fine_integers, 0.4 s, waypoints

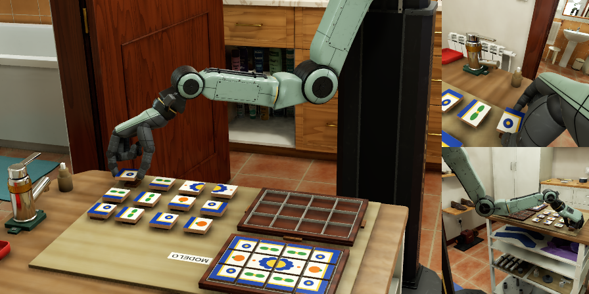R 538 -493 44, 45 5 -89, 15 -99 2, 26, tips 20 25 148, 19 89 150, 8 52 83, -13 48 73. Camera 1950 375 790, -84 -37 -39, -38 92 -5
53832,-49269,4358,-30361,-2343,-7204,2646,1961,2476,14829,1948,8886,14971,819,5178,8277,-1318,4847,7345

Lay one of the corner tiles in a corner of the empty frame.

53762,-43883,7358,-30349,-2351,-7186,1154,2056,3469,14654,2072,7862,14803,820,5173,7704,-1319,4961,6998
